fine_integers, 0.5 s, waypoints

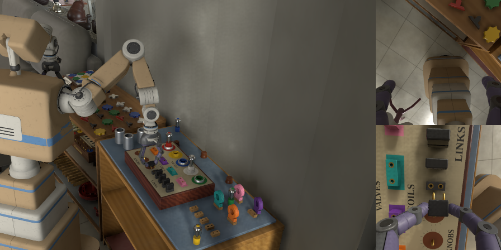R 123 -539 110, -5 -5 -100, -68 73 0, 24, tips 0 -21 146, 0 20 146. L 404 69 255, 0 0 -100, 0 -100 0, 126, tips 0 75 146, 0 -74 147. Base. Camera -1322 -980 1079, 87 18 -46, 23 -97 6
12305,-53868,11019,11233,-28614,433,2423,0,-2067,14581,0,2016,14639,40367,6933,25457,-31403,2,29,12610,0,7455,14602,0,-7402,14657,0,0,0

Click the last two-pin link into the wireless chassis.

12314,-54673,11308,12279,-31853,-1857,823,0,-580,14053,0,-162,13825,40389,6928,25452,-31409,-1,7,12610,0,7455,14602,0,-7402,14657,12,14,5
